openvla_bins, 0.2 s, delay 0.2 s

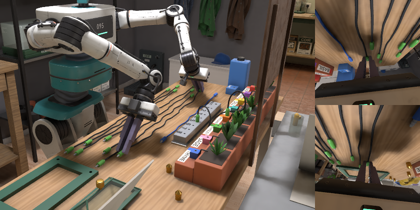R -110 141 1014, -34 90 -28, 87 19 -45, 11. L 209 -80 1565, 31 45 84, -89 -18 42, 11. Base. Camera 1412, 2 -92 -38

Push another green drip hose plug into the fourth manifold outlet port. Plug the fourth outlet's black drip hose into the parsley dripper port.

127 97 123 138 147 115 0 121 102 112 107 117 122 1 128 128 128
